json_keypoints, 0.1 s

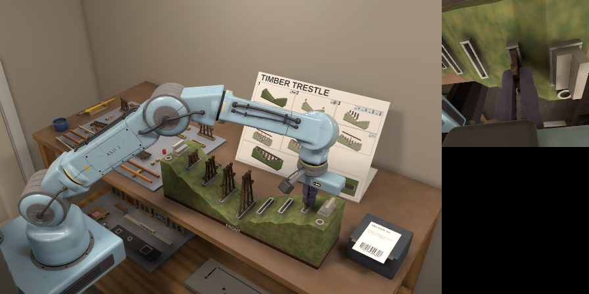R 448 -518 151, 0 1 -100, 6 -100 -1, 5. Base. Camera -320 -878 851, 64 53 -55, 63 -78 -2
{"arm": {"points": [448.8, -519.2, 270.9, 447.7, -505.8, 151.0, 449.2, -530.8, 150.8]}, "base": [0.0, 0.0, 0.000]}

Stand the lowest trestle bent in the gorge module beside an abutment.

{"arm": {"points": [448.7, -519.0, 271.0, 447.4, -499.9, 151.1, 449.5, -536.8, 150.9]}, "base": [0.0, 0.1, 0.000]}
